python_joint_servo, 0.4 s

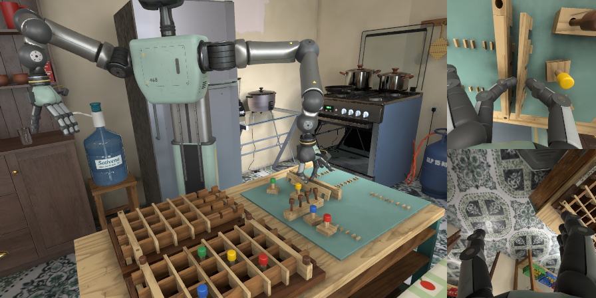R joints 133 45 -128 114 -74 24 63, 484 -268 349, 0 0 -100, 0 100 0, 126, tips 0 -75 145, 23 74 147, 0 74 147, -23 74 147. L joints 84 112 -123 112 -57 -15 -139, 175 584 64, -6 7 -100, 70 -71 -9, 13, tips 0 16 144, 23 -102 129, 0 -14 146, -23 -102 129. Torso joints 835. Base. Camera 1210 511 542, -92 -24 -32, -23 97 -6
right.servo_j([2.319, 0.789, -2.232, 1.992, -1.283, 0.421, 1.093])
right.gripper.move(0.126)
right.move_thumb(0.000, -0.075, 0.145)
right.move_index(0.023, 0.074, 0.147)
right.move_middle(0.000, 0.074, 0.147)
right.move_ring(-0.023, 0.074, 0.147)
left.servo_j([1.471, 1.948, -2.138, 1.951, -0.992, -0.266, -2.426])
left.gripper.move(0.013)
left.move_thumb(0.000, 0.016, 0.144)
left.move_index(0.023, -0.102, 0.129)
left.move_middle(0.000, -0.014, 0.146)
left.move_ring(-0.023, -0.102, 0.129)
torso.move(0.835)
base.move(0.000, 0.000, 0.000)

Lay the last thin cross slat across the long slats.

left.servo_j([1.461, 1.939, -2.177, 1.967, -0.947, -0.287, -2.414])
left.gripper.move(0.014)
left.move_index(0.023, -0.102, 0.130)
left.move_middle(0.000, -0.015, 0.146)
left.move_ring(-0.023, -0.103, 0.129)
